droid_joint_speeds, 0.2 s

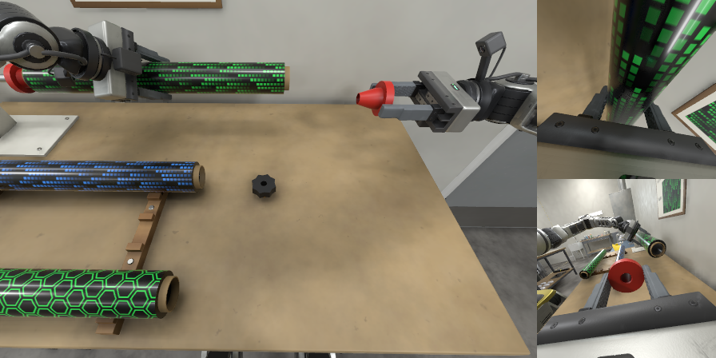R joints 72 64 -85 84 -2 69 -103, 467 -191 167, 1 100 0, 100 -1 0, 54. L joints 114 60 -121 103 -88 25 -58, 575 216 146, 66 -45 -60, 67 -1 74, 58. Torso joints 320. Base. Head 0 51. Camera 117 0 387, 63 0 -78, 0 -100 0

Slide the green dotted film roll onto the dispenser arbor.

[-0.05, -0.71, 0.04, -0.52, -0.08, -0.18, -0.02, 0.58, -0.20, 0.44, 0.29, -0.29, 0.91, 0.24, -1.33, 0.57, 0.000, 0.000, 0.000, 0.00, 0.00, 0.00]
